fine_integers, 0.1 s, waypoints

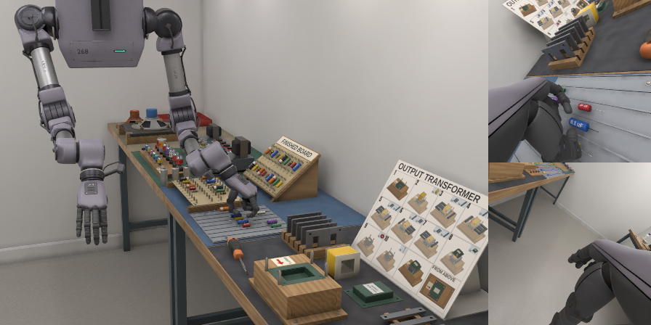R 621 -38 901, 0 -1 -100, 100 0 0, 96, tips 15 -12 123, 26 105 124, 5 106 125, -16 106 122, -40 102 103. L 416 414 830, 0 0 -100, -56 -83 0, 13, tips 16 -27 108, 23 -67 109, 5 -43 74, -11 -40 66, -27 -38 60. Base. Camera 2176 -24 1516, -94 23 -27, 24 97 1
62089,-3827,90096,22150,22135,-102,9600,1503,-1206,12306,2592,10542,12444,500,10633,12532,-1610,10618,12174,-3972,10202,10319,41596,41378,83001,30003,-9192,-36,1324,1556,-2675,10834,2267,-6653,10939,500,-4345,7380,-1131,-4010,6578,-2708,-3779,5965,0,0,0

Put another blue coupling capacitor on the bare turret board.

62090,-3814,90119,22154,22142,-103,9600,1499,-1201,12307,2591,10539,12445,500,10631,12533,-1610,10615,12175,-3972,10200,10320,42046,41244,81394,30014,-9253,12,1367,1561,-2645,10837,2305,-6696,10937,500,-4345,7391,-1152,-3959,6616,-2735,-3773,5975,-3,7,2
